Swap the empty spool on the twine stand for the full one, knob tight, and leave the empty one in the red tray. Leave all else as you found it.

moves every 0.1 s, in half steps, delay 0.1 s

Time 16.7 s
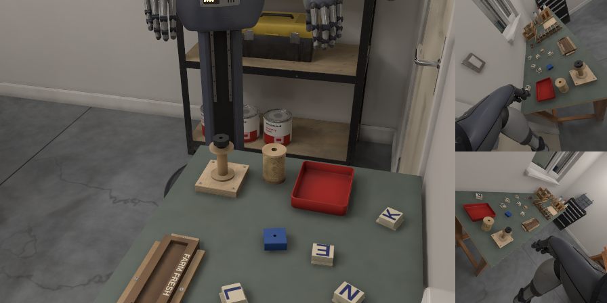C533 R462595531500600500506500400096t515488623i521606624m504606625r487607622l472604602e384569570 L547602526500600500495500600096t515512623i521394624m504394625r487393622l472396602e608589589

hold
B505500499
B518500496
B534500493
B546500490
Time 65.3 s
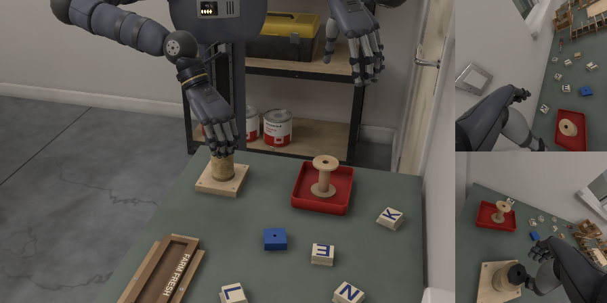C533 R490643475500600500564500423039t509522623i521577625m504577626r488578622l473580609e406580531 L552598467500600500461500592096t515512623i521394624m504394626r488394622l472397603e594581545

R515500530500486500500t505491501
R506500512t507497501
Rt505502500
Rt502505500
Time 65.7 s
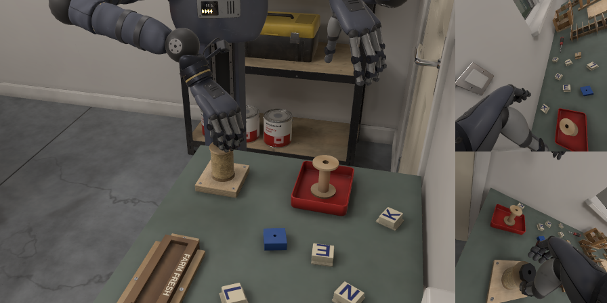C533 R493643480500600500570500429051t513511625i521577625m504577626r488578622l473580609e404580532 L553598468499600500461500592096t515512623i521394624m504394626r488394622l472397603e594581545

Rt501505500
L500500500
R510500502t500504500
R525500506
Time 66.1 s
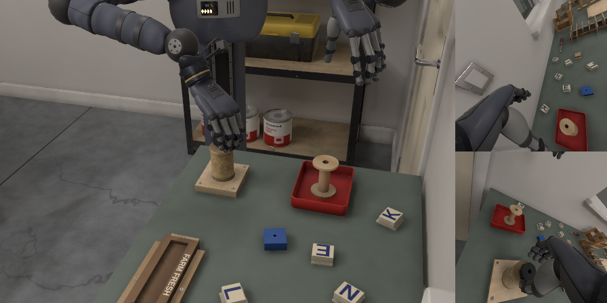C533 R493643480500600500570500429048t515514625i521577625m504577626r488578622l473580609e404580532 L552598467499600500461500592096t515512623i521394624m504394626r488394622l472397603e594581545

R535500503500498500500t501505500
R539500490t502507500
R530500475t501509499
R515500464t499509499
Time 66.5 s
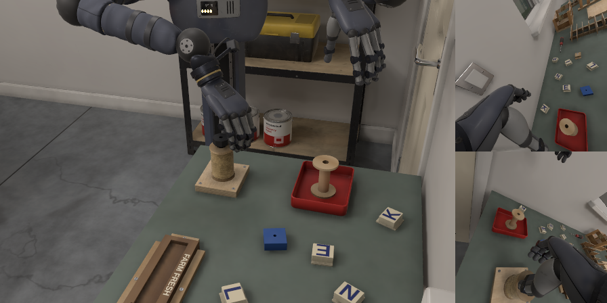C533 R500644480500600500571500429049t517513625i521577625m504577626r488578622l473580609e410581530 L552598468500600500461500592096t515512623i521394624m504394626r488394622l472397603e594581545

R498500462t497508499
R479500463t495504499
R467502474t493499500e489498502
R459504488t493495500
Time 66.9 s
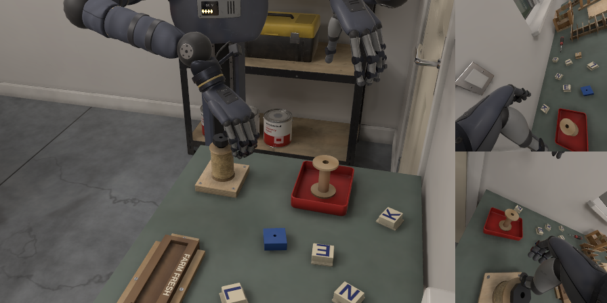C533 R499643472500600500570500429036t519526623i521577625m504577626r488578622l473580609e413582529 L553598467499600500461500592096t515512623i521394624m504394626r488394622l472397603e594581545

R459504506t494491501
R466504525t497488501
R480504535t500487502
R496502541t503488502
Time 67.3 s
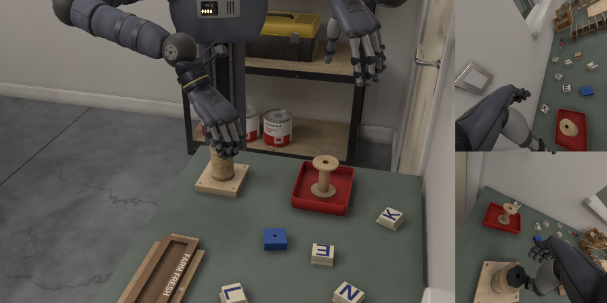C533 R491644474500600500570500429041t509521623i521577625m504577626r488578622l473580609e407581531 L552598467500600500461500592096t515512623i521394624m504394626r488394622l472397603e594581545

R515500538t506492501
R529498528t507496501
R535500513t505500500
R537500496t504503500
